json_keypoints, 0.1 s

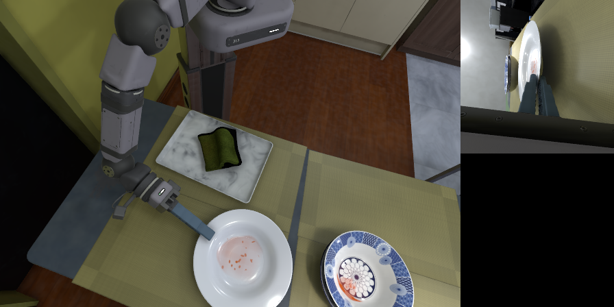R 528 -278 787, 81 47 -34, -29 -18 -94, 6. Camera 627 -313 1395, -40 27 -88, 45 89 7
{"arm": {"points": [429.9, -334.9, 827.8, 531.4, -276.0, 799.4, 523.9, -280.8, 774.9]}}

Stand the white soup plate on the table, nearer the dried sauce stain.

{"arm": {"points": [429.6, -334.7, 826.5, 530.1, -276.6, 794.6, 524.3, -280.3, 775.9]}}
